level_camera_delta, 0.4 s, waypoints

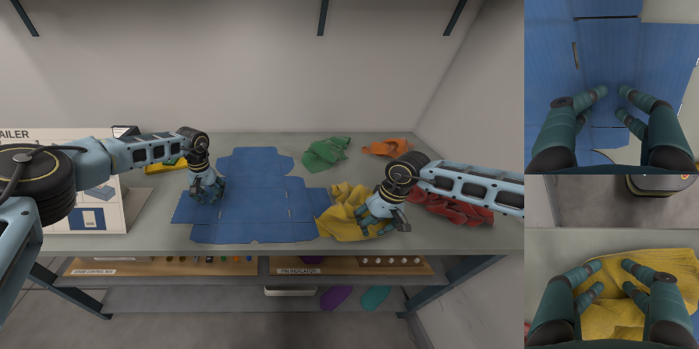R 319 495 342, -1 100 1, -100 -1 -2, 24, tips 18 -20 131, 19 20 131, -19 24 132, -19 -19 131. L -181 493 458, 2 100 1, -100 2 0, 11, tips 19 15 130, 19 -12 129, -19 -37 132, -19 13 128. Base. Camera 1330, 0 65 76, 100 0 0

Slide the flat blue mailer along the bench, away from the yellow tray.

R502505500499501499504t500496501i500500500m500489498r500499500 L495506501499499503492t500497499i500506498m500528494r500495498 B500500500
